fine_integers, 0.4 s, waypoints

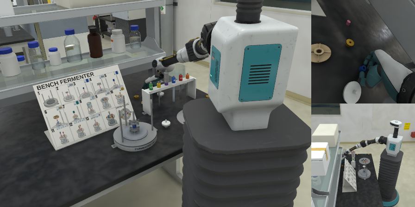R 222 -783 3, 0 0 -100, 87 -50 0, 13, tips 17 27 106, 17 67 107, 7 43 74, -10 41 66, -21 39 59. Base. Camera 288 701 710, -5 -88 -46, -100 8 -4
22204,-78254,349,-27183,-15688,14,1347,1688,2696,10611,1723,6740,10733,662,4346,7419,-965,4054,6581,-2144,3862,5908,0,0,0

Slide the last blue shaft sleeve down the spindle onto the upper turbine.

22168,-78302,265,-27200,-15689,22,665,1788,3196,10611,1823,6340,10733,662,4356,7379,-973,4127,6513,-2122,3864,5911,-13,-47,3
